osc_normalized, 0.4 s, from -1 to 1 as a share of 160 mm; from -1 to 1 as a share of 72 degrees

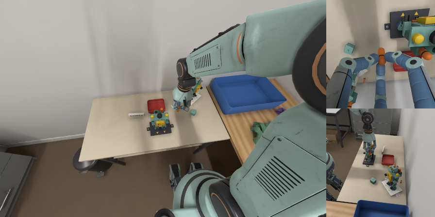R 365 96 200, 0 2 -100, 50 87 1, 11, tips 0 -12 146, 14 8 147, -11 6 146. Base. Camera 43 206 705, 53 -3 -85, -6 -100 0

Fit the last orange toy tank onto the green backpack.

[-0.013, 0.470, 0.290, 0.008, 0.003, -0.007, 1.00, 0.000, 0.000, 0.000, 0.000, 0.000, 0.000, 0.000, 0.000, 0.000, 0.000, 0.000, 0.000]
